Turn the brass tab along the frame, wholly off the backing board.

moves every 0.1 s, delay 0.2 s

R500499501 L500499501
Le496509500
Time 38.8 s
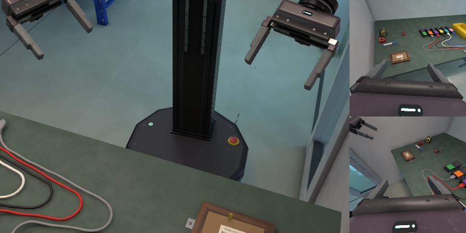C545 R446612411563556446434502425110e380565521 L545612387449557436422501563110e628588489

L501500501e486522502
Le479531502
Le476532500
Le474531498
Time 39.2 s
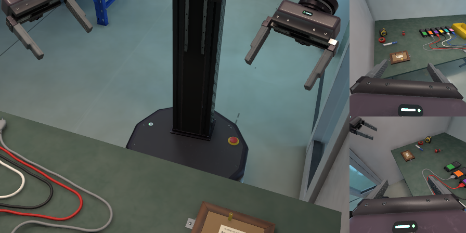C545 R446612411563556446434502425110e380565521 L546612387449557436422501563110e625593489

Le472530497
Le470528495
L500499501e470525494
Le481515495
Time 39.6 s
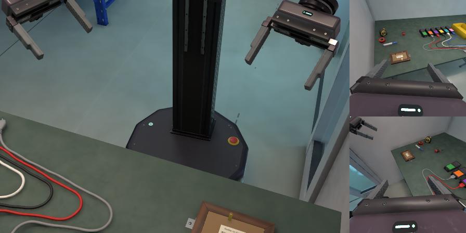C545 R446612411563556446434502425110e380565521 L546612387449557436423502563110e613607490

hold
hold
hold
L499511496502497500460
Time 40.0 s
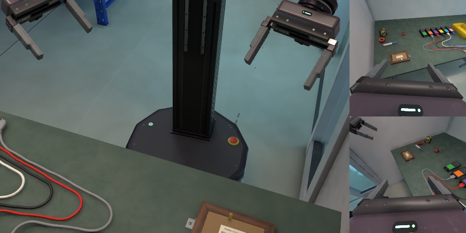C545 R446612411563556446434502425110e380565521 L545612387449557436422502563110e605614488

L496523489504494499460
L494532483506490499460
L494537479508486499500e482512491
L495537479509484499500e479512487
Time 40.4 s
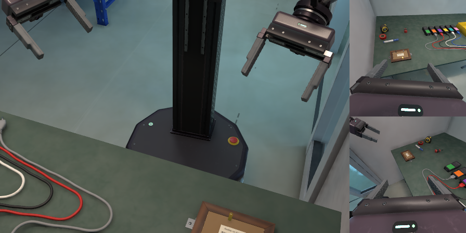C545 R446612411563556446434502425110e380565521 L544619383453560435419500558110e604615488

L495534481510484498460e481510485
L495531483510484498460e482508482
L495528483509484499460e483507481
L496526483509484499460
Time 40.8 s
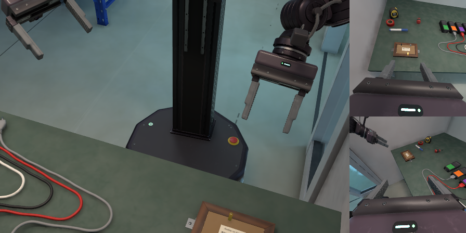C545 R446612411563556446434502425110e380565521 L541635374470570436407494537061e596619482

L496525484510484498460
L495523484510484498500
L495522484509484498500
L496521484509484498500
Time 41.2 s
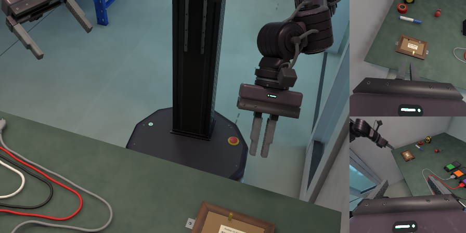C545 R446612411563556446434502425110e380565521 L539647366487580442401493513004e589622473

L496520485509484499500
L495519485509485499500
L495518486509485499500
L496514488508487499500
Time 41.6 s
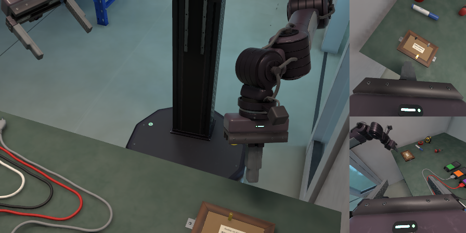C545 R446612411563556446434502425110e380564521 L537657358501588453401495487000e582622461

L497510491506490499500
L498507494504493499500
L499504497503496499500
L500501498502497500500
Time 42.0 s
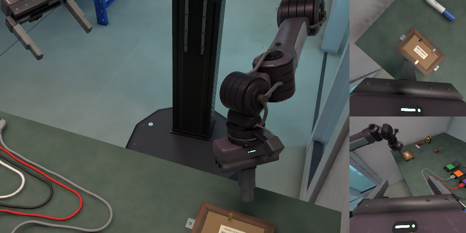C545 R445612411563556446434502425110e380564521 L535663353510593464405499470000e573619451

L500501500
L501500500
hold
hold
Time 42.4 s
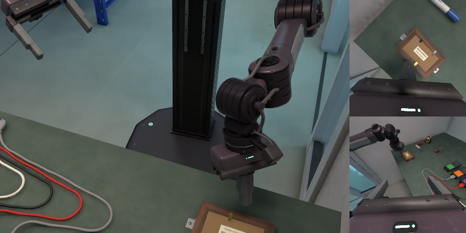C545 R446612411563556446434502425110e380564521 L534664352512594467406500466000e571618448

hold
hold
hold
L502499502
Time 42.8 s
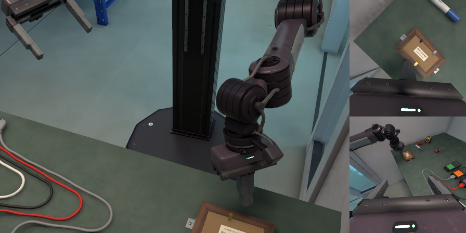C545 R446612411563556446434502425110e380564521 L534664352512594467406500466000e571618448

hold
hold
hold
L498502494
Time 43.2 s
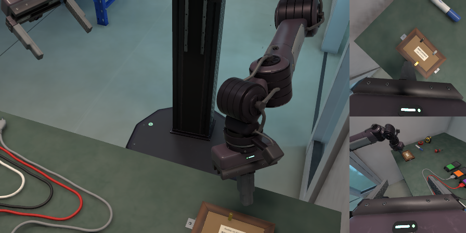C545 R446612411563556446434502425110e380564521 L535664352512594467406500466000e571619449

L495506487
R501500501 L495510484
L496511486
L497510492
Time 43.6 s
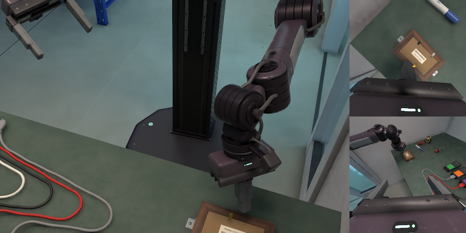C545 R446612411563556446434502425110e380564521 L533666348512594467406500466000e570617446

L499508497
L501506500
L500503501
L498501502
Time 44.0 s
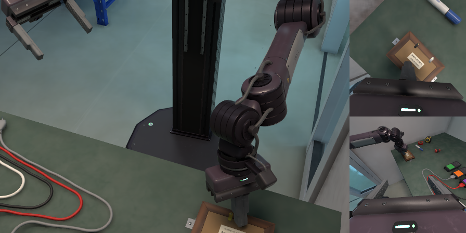C545 R446612411563556446434502425110e380564521 L532671345512594467406500466000e569614441

L496500502
L493499504
L492499505
L491499505
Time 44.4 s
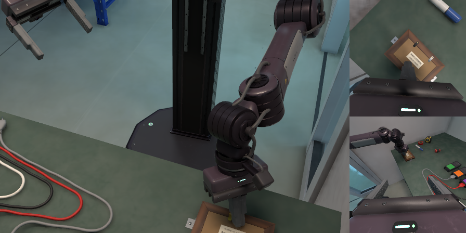C545 R446612411563556446434502425110e380564521 L530672345512594467406500466000e569614441

L491500505
L492500505
L493499505
L493499505
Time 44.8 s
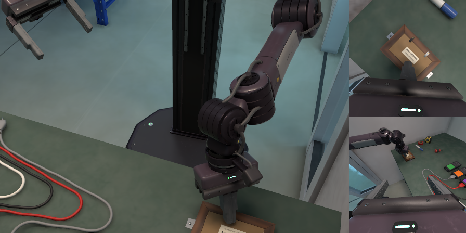C545 R446612411563556446434502425110e380564521 L526672347512594467406500466000e568615441

L494500505
L497499504
L498499503
hold
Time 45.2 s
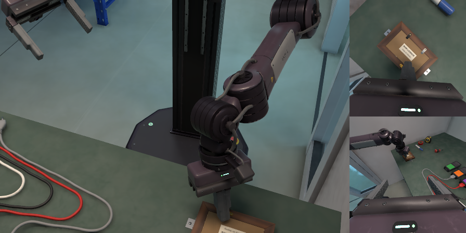C545 R445612411563556446434502425110e380564521 L524672348513593467406501466000e567615441

hold
hold
hold
L501488500500500500540
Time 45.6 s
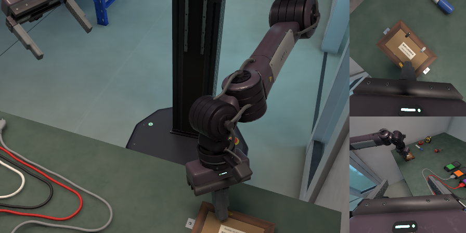C545 R446612411563556446434502425110e380564521 L523672349512594467406500466000e566615441

L501476500500500500540
L502464506500500500540
L505456513500500500540
L508454521500500500540
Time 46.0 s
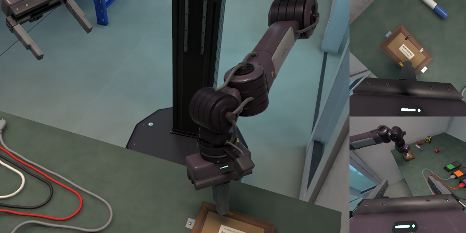C545 R446612411563556446434502425110e380564521 L523665349512594467406500466000e566615442

L509458526500500500540
L509468525500500500540
L508477520501500500540e497506513
L506486513501500500540e499503507
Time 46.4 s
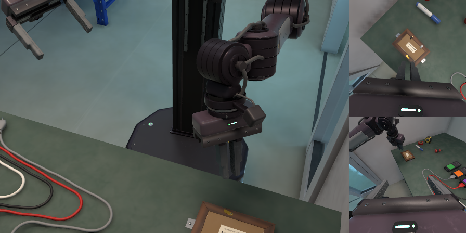C545 R446612411563556446434502425110e380564521 L526646358511593466406499466019e563619449

L504493508500500499540e499501503
L502497504500499499540
L501499502500500500540
hold
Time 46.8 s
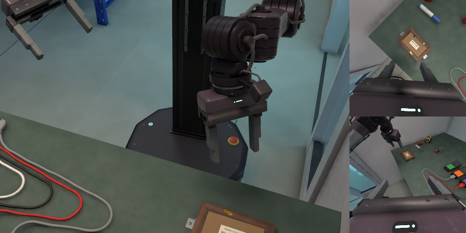C545 R446612411563556446434502425110e380564521 L528640363512593466406500466077e562621453

hold
hold
hold
hold
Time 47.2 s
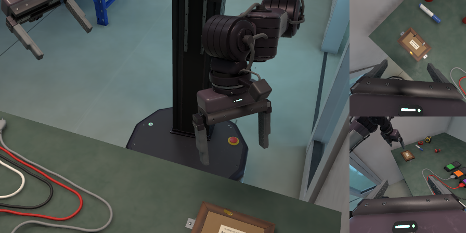C545 R446612411563556446434502425110e380564521 L527640363512593466406500466109e562621454

hold
hold
hold
hold
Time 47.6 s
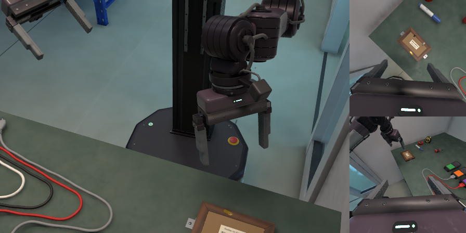C545 R446612411563556446434502425110e380564521 L527640363512593467406500466109e562621453

hold
hold
hold
hold
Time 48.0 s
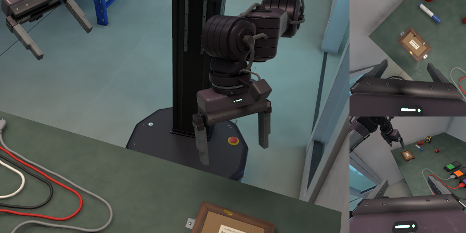C545 R446612411563556446434502425110e380564521 L527640363512593466406500466109e562621453

hold
hold
hold
hold
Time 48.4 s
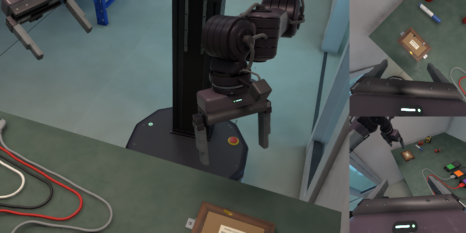C545 R446612411563556446434502425110e380564521 L527640363512593466406500466109e562621453

done
